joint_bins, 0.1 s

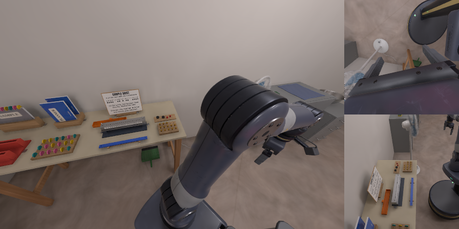R joints 112 19 86 0 75 -112, -90 -378 274, 0 0 -100, 0 100 0, 110. Torso joints 505. Base. Head -44 42. Camera -1 95 737, 53 -52 -67, -70 -72 0

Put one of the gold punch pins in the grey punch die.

128 128 128 128 128 128 255 128 141 143 116 128 128
